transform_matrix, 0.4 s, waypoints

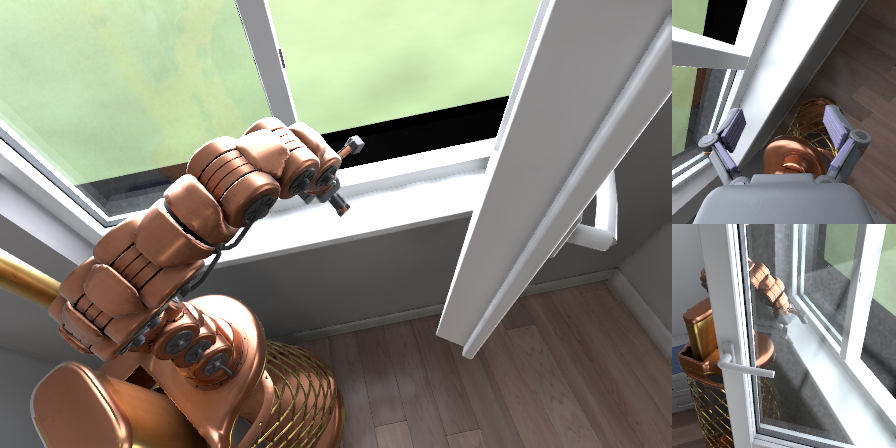R 442 -140 310, 36 30 -88, -14 -92 -37, 96. Camera 115 -499 819, 42 45 -79, 60 -79 -13
matrix: 0.921 -0.136 0.365 0.442 -0.256 -0.918 0.303 -0.140 0.294 -0.372 -0.880 0.310; gripper: 0.096

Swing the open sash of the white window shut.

matrix: 0.738 -0.150 0.657 0.374 -0.522 -0.745 0.415 -0.272 0.427 -0.650 -0.629 0.316
